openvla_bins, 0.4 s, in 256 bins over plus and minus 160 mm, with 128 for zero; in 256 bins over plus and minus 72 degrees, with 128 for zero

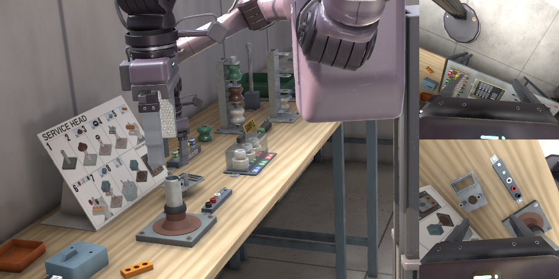R -98 49 1968, 8 95 29, 56 20 -80, 92. L -63 3 951, 8 95 30, -8 31 -95, 110. Base. Camera 1590, -8 -95 -30

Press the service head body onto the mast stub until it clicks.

129 142 181 126 100 120 213 128 128 128 128 128 128 255 128 128 128
